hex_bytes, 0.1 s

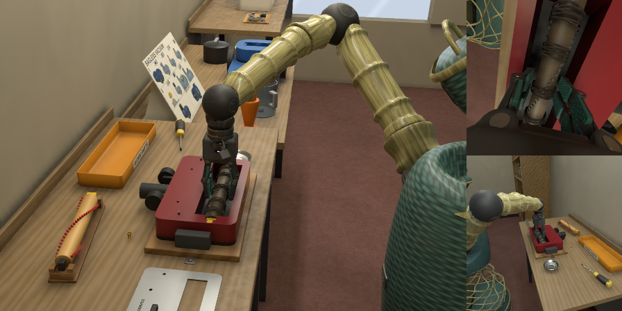R -20 717 1258, 0 100 0, -99 1 14, 47. Camera 744, 1 44 90, 100 -2 0

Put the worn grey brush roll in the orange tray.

7FC7FB80480080080092C
